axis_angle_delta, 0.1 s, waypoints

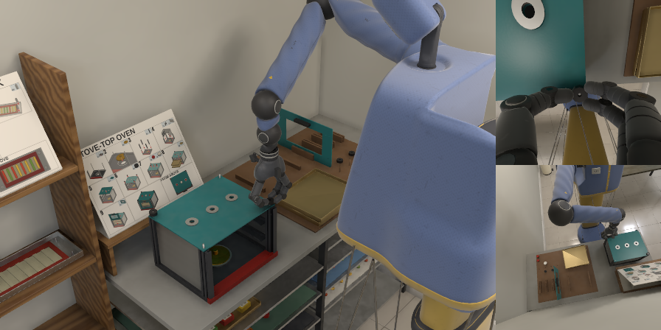R 542 4 225, 0 0 -100, -13 -99 0, 15, tips 0 -19 158, 15 18 161, -15 18 160. Base. Camera -581 1253 1440, 59 -60 -54, -72 -69 -2

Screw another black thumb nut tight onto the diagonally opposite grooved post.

position: 0.1 0.0 0.0; rotation: 0.00 0.00 -1.00 36.2; gripper: 0.1; thumb: 0.0 1.6 -1.0; index: 0.0 -1.7 -0.9; middle: 0.0 -1.4 -0.8
base: 0.0 0.0 0.0
